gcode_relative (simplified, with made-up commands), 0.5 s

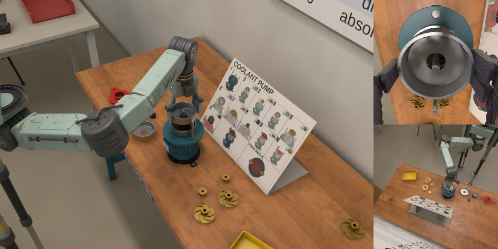R 752 -40 950, 0 0 -100, 99 13 0, 91. Base. Camera 390 -959 1809, 28 68 -68, 93 -38 0

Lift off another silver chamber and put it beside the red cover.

G91 G1 X-1.6 Y39.7 Z64.4 A0.0 B0.0 C0.0 S81.3
